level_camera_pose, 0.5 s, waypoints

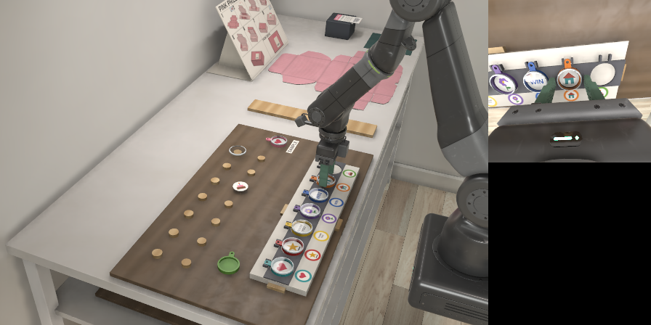R 237 833 1162, 0 100 0, 39 0 92, 56. Base. Camera 886, 1 56 83, 100 -2 0
R559708540500600500539500592056 B500500500

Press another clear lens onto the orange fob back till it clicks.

R559707540500600500539500592020
